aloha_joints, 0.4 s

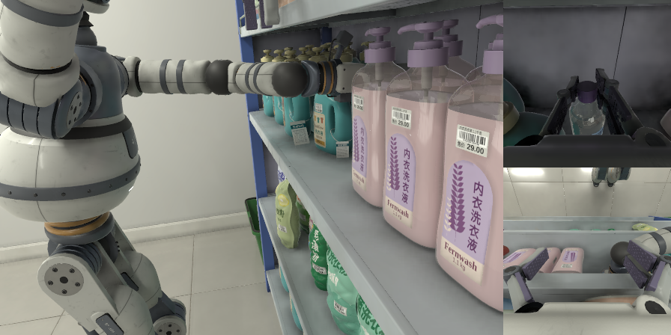R joints 165 29 52 83 -39 -99 40, 359 -191 1129, 0 0 -100, 0 100 0, 120. L joints 95 -7 94 64 -3 73 87, 642 -81 1018, 100 3 -7, 3 -100 0, 28. Torso joints 430. Camera 260 -804 1111, 8 94 -32, 99 -12 -10
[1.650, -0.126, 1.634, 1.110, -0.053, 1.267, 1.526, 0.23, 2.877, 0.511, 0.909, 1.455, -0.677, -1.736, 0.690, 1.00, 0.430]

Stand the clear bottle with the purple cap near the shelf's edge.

[1.649, -0.116, 1.633, 1.143, -0.057, 1.277, 1.527, 0.17, 2.876, 0.511, 0.908, 1.457, -0.677, -1.735, 0.690, 1.00, 0.430]
